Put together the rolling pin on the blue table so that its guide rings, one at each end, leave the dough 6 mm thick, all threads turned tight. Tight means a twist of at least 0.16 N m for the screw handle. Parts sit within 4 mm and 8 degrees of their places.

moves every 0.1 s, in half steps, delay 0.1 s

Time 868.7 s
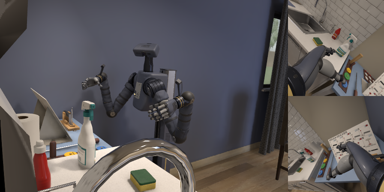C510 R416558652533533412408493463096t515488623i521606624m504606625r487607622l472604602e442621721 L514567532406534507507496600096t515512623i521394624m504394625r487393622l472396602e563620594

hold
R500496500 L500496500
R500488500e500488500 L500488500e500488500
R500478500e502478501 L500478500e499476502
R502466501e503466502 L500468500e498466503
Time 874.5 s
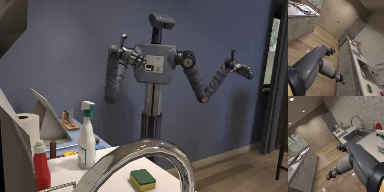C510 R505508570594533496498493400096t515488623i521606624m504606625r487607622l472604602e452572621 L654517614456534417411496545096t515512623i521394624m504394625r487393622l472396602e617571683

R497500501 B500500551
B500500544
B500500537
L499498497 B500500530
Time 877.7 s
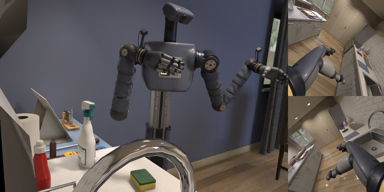C510 R533509489594533510513493401096t515488623i521606624m504606625r487607622l472604602e474572532 L675517553469534411405496532096t515512623i521394624m504394625r487393622l472396602e628571617

L499498502 B500500441
B500500435
R498500499 L499500497 B500500429
B500500425
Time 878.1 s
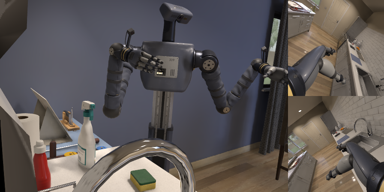C510 R514508491594533493495493400096t515488623i521606624m504606625r487607622l472604602e463572544 L664517530454534418412496548096t515512623i521394624m504394625r487393622l472396602e630571600

B500500422
B500500419
R499500502 B500500417
B500500416
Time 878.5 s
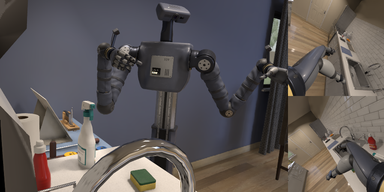C510 R490508499590533472473493404096t515488623i521606624m504606625r487607622l472604602e452572562 L645517502436534431426496567096t515512623i521394624m504394625r487393622l472396602e627571579

B500500416
B500500416
B500500417
B500500420
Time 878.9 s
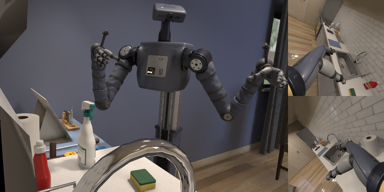C510 R466508513580533450450493414096t515488623i521606624m504606625r487607622l472604602e445572584 L617517477421534449444496583096t515512623i521394624m504394625r487393622l472396602e619571556

B500500424
B500500428
B500500432
B500500438
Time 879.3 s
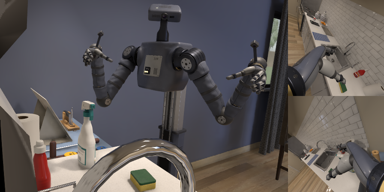C510 R449508531567533433431493428096t515488623i521606624m504606625r487607622l472604602e444572604 L587517462412534468465496593096t515512623i521394624m504394625r487393622l472396602e608571538

B500500444
B500500451
R501500498 L502500501 B500500458
B500500466
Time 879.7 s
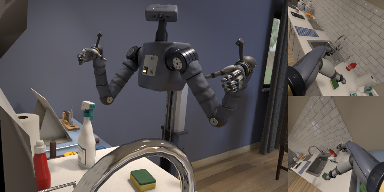C510 R438508548553533422419493442096t515488623i521606624m504606625r487607622l472604602e447572622 L561517454407534485483496598096t515512623i521394624m504394625r487393622l472396602e594571525

L503500499 B500500475
L503500499 B500500483
R503500499 L504500500 B500500491
hold
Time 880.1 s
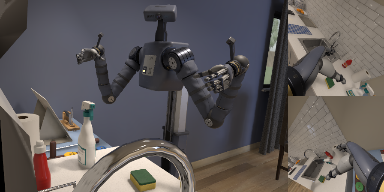C510 R434509555548533419416493447096t515488623i521606624m504606625r487607622l472604602e449572627 L552517453406534491489496599096t515512623i521394624m504394625r487393622l472396602e590571522

R501500498
hold
hold
hold
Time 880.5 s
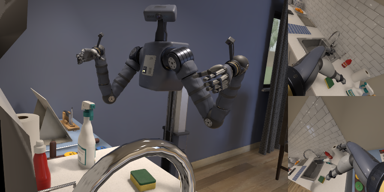C510 R434509555548533419415493447096t515488623i521606624m504606625r487607622l472604602e449572627 L552517453406534492490496599096t515512623i521394624m504394625r487393622l472396602e590571522

R499506502505506496500t500505501i500496501m500495500r500495500l500497502e489496519
R500514504510512494500t500512501i500488501m500488500r500488500l500491505e478492538
R501522505517516491500i500487501m500488500r500488500e471486545
R500528507521520489500t500513500i500488500m500488500r500488500l501491504e468480542
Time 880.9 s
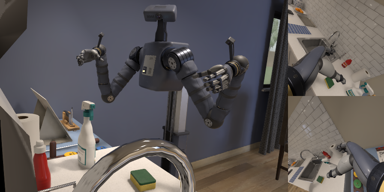C510 R434511555544536418412498452086t515496624i521597626m504598625r488598622l472599605e447571631 L552517453406534491490496599096t515512623i521394624m504394625r487393622l472396602e590571522

R499530506523522488500t500512500i500489500m500488500r500488500l501490503e472480523
R499532506526524488500t500512500i500489500m500488500r500488500l501490502
R500532504526524488500t500507500i500496500m500495500r500495500l500492501e473478498
R500532504526524488500t500505500i500496500m500495500r500496500l500495500e462468513
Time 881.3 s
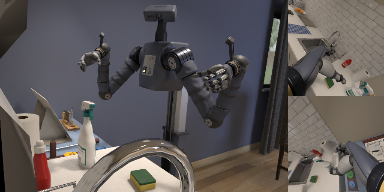C510 R434518557534547418406513469058t515510624i521583626m504584625r488584622l473586609e441567636 L552517453406534491490496599096t515512623i521394624m504394625r487393622l472396602e590571522

R499532506524524486500t500509500i500496500e453454524
R498532508524524486500t500501500i500498500e449448523
R499532509527524486500t501510499i500494499m500497499r500499500e450446514
R500532504527524486500t500497500i500501500m500499500e455444506
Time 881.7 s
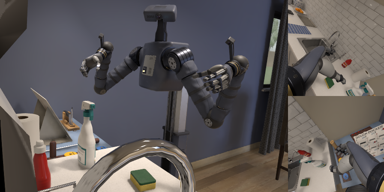C510 R433526558524560424404528493048t515516624i521579625m504580625r488581622l473582609e429556640 L551517453406534491490496599096t515512623i521394624m504394625r487393622l472396602e590571522

R499532502526524488500i500501500e460446502
R498534503526524488500m500501500e457436505
R499536506525524485500m500501500e453424512
R498542508525526485500e457420514
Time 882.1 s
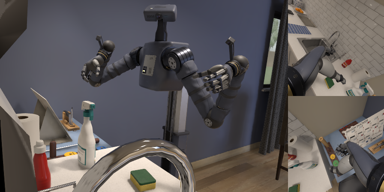C510 R433533559518570431408536513051t515514624i521580625m504580625r488581622l473582609e423547641 L552517453406534491490496599096t515512623i521394624m504394625r487393622l472396602e590571522

R496554511526526488500e471438510
R493564512526524488500e482456508
R494580510525524485500e488468509
R495592513524524486500e488470512
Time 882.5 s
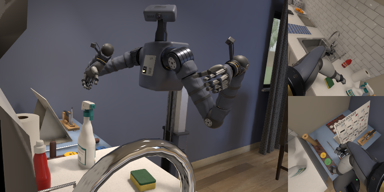C510 R432546562513581442416540537051t515514624i521580625m504580625r488581622l473582609e416534643 L552517453406534491490496599096t515512623i521394624m504394625r487393622l472396602e590571522

R493600517523520488500e491476515
R490604520521518489500e498492511
R490604520518518490500e508518507
R493606519518518490500e513536501
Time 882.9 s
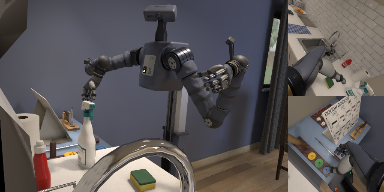C510 R430568566512588454427539556051t515514624i521580625m504580625r488581622l473582609e415529646 L552517453406534491490496599096t515512623i521394624m504394625r487393622l472396602e590571522

R492606518518518490500e515540498
R492606518518518490500e516538496
R492606518518518492500
R492604518518516492500
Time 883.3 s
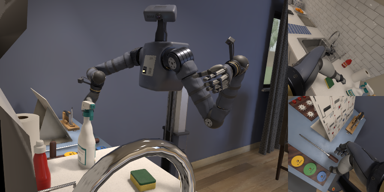C510 R428591570514592464439536570051t515514624i521580625m504580625r488581622l473582609e418537646 L552517453406534491490496599096t515512623i521394624m504394625r487393622l472396602e590571522

R493596517517514491500
R494586515514514492500
R496568511510512494500
R495548509507508497500e508514491
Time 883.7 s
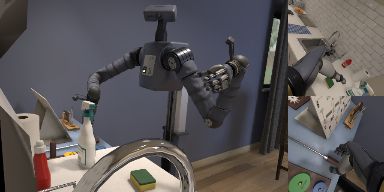C510 R427611574516595474449531580051t515514624i521580625m504580625r488581622l473582609e422545644 L552517453406534491490496599096t515512623i521394624m504394625r487393622l472396602e590571522

R497524505504504498500
hold
R500500500
hold
R501502498502500501500t500501500i500499500r500499500l500499500
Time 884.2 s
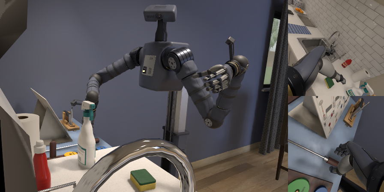C510 R426616575517595476451530582051t515514624i521580625m504580625r488581622l473582609e423547642 L552517453406534491490496599096t515512623i521394624m504394625r487393622l472396602e590571522

R504510498507502504500m500499500
R506518494512504507500
R508526491515504509500r500499500
R509532489520504510500
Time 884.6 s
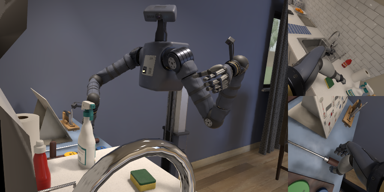C510 R427619574513597481452523585050t515514624i521579625m504580625r488580622l473582609e424549639 L552517453406534491490496599096t515512623i521394624m504394625r487393622l472396602e590571522

R507534492518504508500
R503532495514502508500
R503528499510502506500
R501522498507502504500
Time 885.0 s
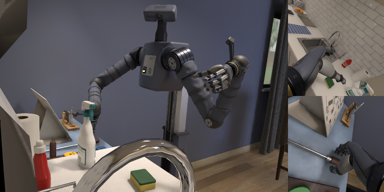C510 R428626573507600493453509588050t515515624i521579625m504580625r488580622l473582609e428553629 L552517453406534491490496599096t515512623i521394624m504394625r487393622l472396602e590571522

R501516498505502503500
R500514500503500502500
R500508500502500501500
hold
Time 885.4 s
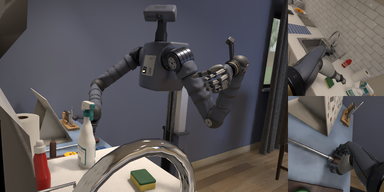C510 R428629573505600497453505588050t515515624i521579625m504580625r488580622l473582609e430554626 L552517453406534491490496599096t515512623i521394624m504394625r487393622l472396602e590571522

hold
Rt500504500i500496500m500496500r500496500l500496500
Rt500505500i500495500m500495500r500495500l500495500
Ri500495500m500495500r500495500l500495500
Rt500504500i500495500m500495500r500495500l500495500
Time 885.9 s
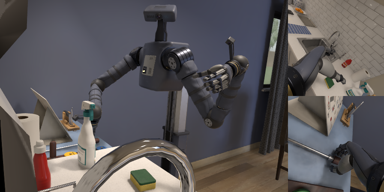C510 R428629573505600497453505588044t515517624i521576625m504576625r488577622l473578609e430555626 L552517453406534491490496599096t515512623i521394624m504394625r487393622l472396602e590571522

Rt500504500i500495500m500495500r500495500l500495500
Rt500504500i500495500m500495500r500495500l500495500
Rt500504500i500495500m500495500r500495500l500495500
Rt500504500i500495500m500495500r500494500l500495500
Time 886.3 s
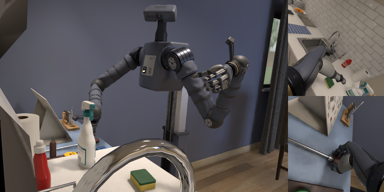C510 R428629573505600497453505588033t515522624i521570625m504570625r488571622l473572609e430555626 L552517453406534491490496599096t515512623i521394624m504394625r487393622l472396602e590571522

Rt500504500i500495500m500495500r500499500l500495500
Rt499500500i500494500m500495500l500495500
Ri500497500m500501500l500495500
Rt501518495i500492497m500496498r500497499l500496500
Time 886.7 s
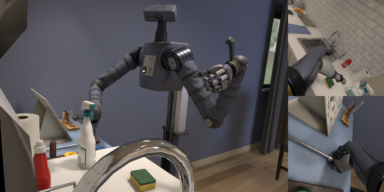C510 R428629573505600497453505588027t515524625i521565626m504566626r488568622l473566609e430554626 L552517453406534491490496599096t515512623i521394624m504394625r487393622l472396602e590571522

Rt504536487i499485494m500492496r500495499
Rt506546478i499477490m500488495r500494498
Rt505543479m501487495r500494498
Ri499474490m501486495l500499500
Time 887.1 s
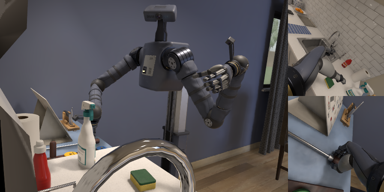C510 R428629573505600497453505588023t516528624i521565625m504566625r487566621l472562609e430555626 L552517453406534491490496599096t515512623i521394624m504394625r487393622l472396602e590571522

Rt504541480
Ri500473489r501495499
Rm501486494
hold
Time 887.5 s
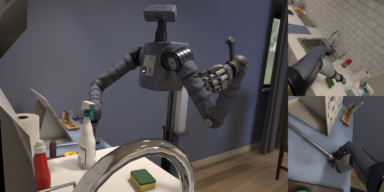C510 R428629573505600497453505588022t518528624i521566626m504565625r488565621l472561609e430555626 L552517453406534491490496599096t515512623i521394624m504394625r487393622l472396602e590571522

hold
R502492501497500498500
R501482503489500498500e487488522
R501472503480498498500e480482542
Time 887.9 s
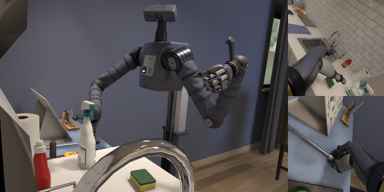C510 R428629573506600496453506588021t517528624i526564626m504565625r488565621l472561609e430554627 L552517453406534491490496599096t515512623i521394624m504394625r487393622l472396602e590571522

R500466504473496498500
R501466503467494497500
R502472501464492495500
R503482499463490492500
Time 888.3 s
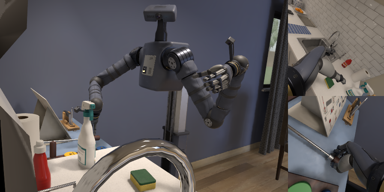C510 R428623573508597478452523584021t517528624i526564626m504565625r488565621l472561609e426551637 L551517453406534492490496599096t515512623i521394624m504394625r487393622l472396602e590571522

R502488497465490493500
R504490498465488493500
R502490497463488492500e502486567
R503490499463488492500t502541480i493474488r500495499e505484566
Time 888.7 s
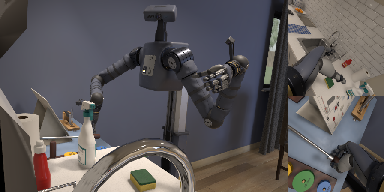C510 R429619571515587454447547571021t517528624i526564626m504565625r488565621l472561609e425549652 L551517453406534491490496599096t515512623i521394624m504394625r487393622l472396602e590571522

R503490499465488493500e510486562
R502490497465488493500e514488559
R503492495463488492500e516490556
R502494497462488494500t505543479i490476488r501493498e515490553
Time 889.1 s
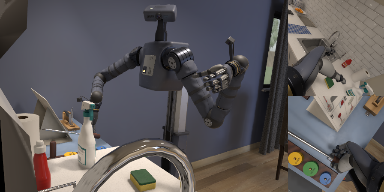C510 R430617569525571434445566551021t516527624i530561625m505565625r488566622l472561609e427546665 L551517453406534491490496599096t515512623i521394624m504394625r487393622l472396602e590570522

R502494497464488495500
R502492497463488496500
R502494497463488499500i500475490
R502496497464490506500
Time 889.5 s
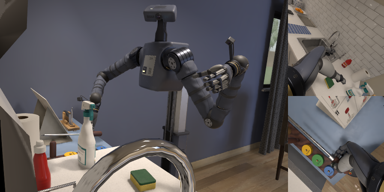C510 R431615568535550420445579526021t516528624i518564625m504564624r489561620l472561609e431545675 L551517453406534491490496599096t515512623i521394624m504394625r487393622l472396602e590571522

R502498497465490512500
R503500499468492518500i491474487m500488495
R503502499470496524500i489474487
R503502499474498529500
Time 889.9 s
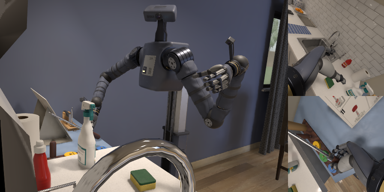C510 R431614567538531413437578501021t517527624i529561625m505565625r489565622l472561609e435547681 L551517453406534491490496599096t515512623i521394624m504394625r487393622l472396602e590571522

R502504501475500530500i496474488
R502504501477500531500i499475489
R503504502477500531500
R502504501476502532500
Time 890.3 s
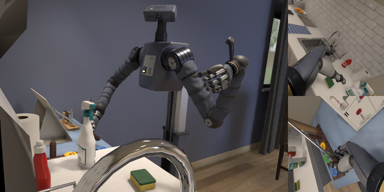C510 R432614566534522409422562487021t516527624i521563625m504564624r488562621l472561609e449557685 L552517453406534491490496599096t515512623i521394624m504394625r487393622l472396602e590571522

R502504501476502532500i502476490r500499500
R502504501479502532500
R500504500479502532500
R500506500477502531500t504541480r499497499
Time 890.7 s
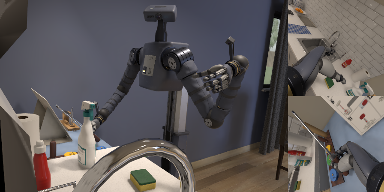C510 R432614567529514405410539478021t517529624i515565625m504564624r489560620l472561609e468568685 L552517453406534491490496599096t515512623i521394624m504394625r487393622l472396602e590571522

R500506500477500531500
R500504500478500529500
R501504498480500525500t502540479
R501502498485502521500e534520462
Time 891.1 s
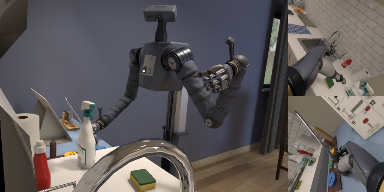C510 R431615567527505404404514474021t517529624i515565625m504564624r487559620l472561609e482576677 L552517453406534491490496599096t515512623i521394624m504394625r487393622l472396602e590571522

R500502500489502514500
R502500501493500508500t501540480i505474490r501498500
hold
R500498500500500500500
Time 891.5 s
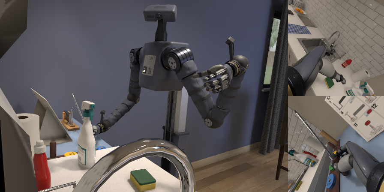C510 R432616567526500403403500474021t517529624i516565625m504564624r488559620l472561609e487579671 L552517453406534491490496599096t515512623i521394624m504394625r487393622l472396602e590571522

Rt501540481i500473489r500494498
hold
R500500500499500506500
R500502500496500511500
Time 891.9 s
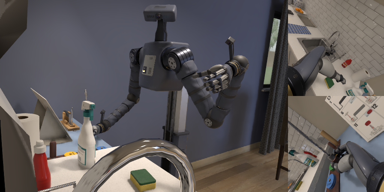C510 R432616567526500403403500474021t515527624i526563625m505565625r487563622l472561609e487579671 L551517453406534491490496599096t515512623i521394624m504394625r487393622l472396602e590571522

R500502500494500515500t504543479m500489496r501490496
R499502502495500516500
R499502502495500516500
R499502502495500516500
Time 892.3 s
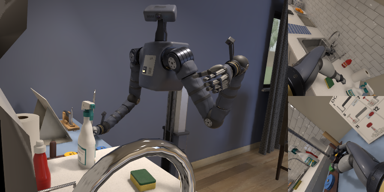C510 R432616567526500403404490474021t514526624i527561625m505564625r488564622l472561609e488580668 L552517453406534491490496599096t515512623i521394624m504394625r487393622l472396602e590571522

R500502500495500513500t506543479i493477489
R500500500497500510500
R499502502498500508500
R501510503i503478491r501494498
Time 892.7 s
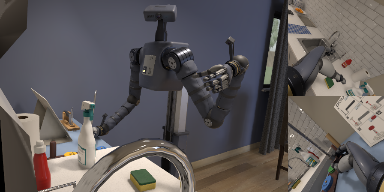C510 R431616567526499403405479475022t513527624i517563625m504564625r488561621l472561609e488581665 L552517453406534491490496599096t515512623i521394624m504394625r487393622l472396602e590571522

R502512501
R502512501i502476491
Ri500474489
R500508500502500501500
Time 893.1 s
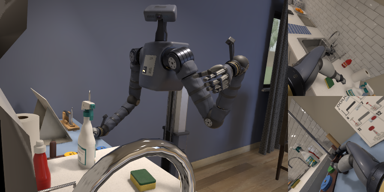C510 R431617567526498404406477475021t518528624i520565625m505564625r488559621l472561609e487582664 L552517453406534491490496599096t515512623i521394624m504394625r487393622l472396602e590571522

hold
Rt501542479i491474488r501492497
hold
R498508499
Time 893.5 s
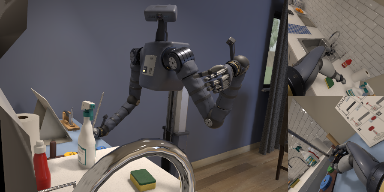C510 R432617567526499403406476475021t516526624i528560624m505564625r488564622l472561609e487582663 L552517453406534491490496599096t515512623i521394624m504394625r487393622l472396602e590571522

Rt505542480i496477490r501490496
hold
R500514500
Rt508542479i504476490r500495498
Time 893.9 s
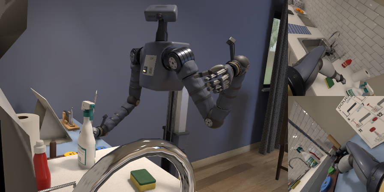C510 R431616567526497403406475476022t512528623i516564625m504565625r488563621l472561609e487582663 L552517453406534491490496599096t515512623i521394624m504394625r487393622l472396602e590571522

hold
Ri504475490r499499500
hold
R495500501501500498500t503540481i500477491
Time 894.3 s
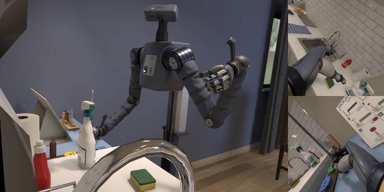C510 R431616566526498404407475475021t516528624i520564625m505565625r488562621l472561609e487582663 L553518453406534491490496599096t515512623i521394624m504394625r487393622l472396602e590571522

R500494504503502495500t502537483i500478492m500489496
R507486509503506495500t502535484i500479492m500490496
R517484510502514497500t502534486i499480493m500490496
R525492513503522499500t502533487i500481493r501496499
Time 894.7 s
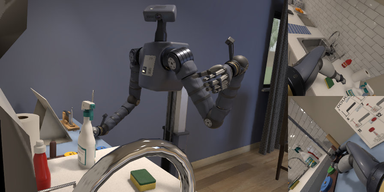C510 R431615567524499403405478477021t515528624i520565625m504565625r487563621l472561609e489582666 L551517453406534491490496599096t515512623i521394624m504394625r487393622l472396602e590571522

R527500514504528500500t502532487m500491496
R524502514505528499500t502532487
R519502511504524498500
R511502509503518499500
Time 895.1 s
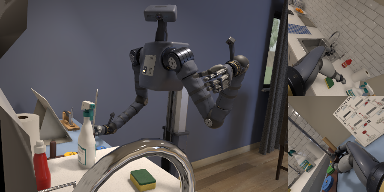C510 R436615570504503400402479495022t514528624i521564625m504565625r488563621l472561609e508580664 L552517453406534491490496599096t515512623i521394624m504394625r487393622l472396602e590571522

R509502505501512498500t502531488
R507502504500508500500m500491497
R505500503500504500500i499482494
R501500503500502500500
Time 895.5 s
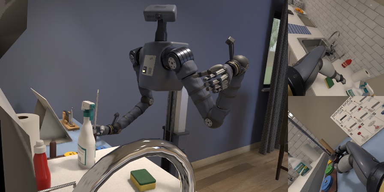C510 R437615571496504400402480503022t514528624i521564625m504565625r488563621l472561609e513580662 L552517453406534491490496599096t515512623i521394624m504394625r487393622l472396602e590571522

hold
hold
R501502498500500496500
R502504497500500493500
